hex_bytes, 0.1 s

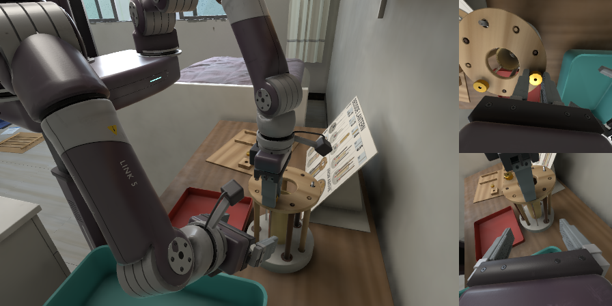R 15 372 332, 47 57 68, 82 1 -57, 94. L 75 370 431, -1 100 0, -43 0 -90, 27. Base. Camera 598, -2 52 86, 100 4 0

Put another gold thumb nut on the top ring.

80080080080080080000080080180080B7F7849FFF800800800
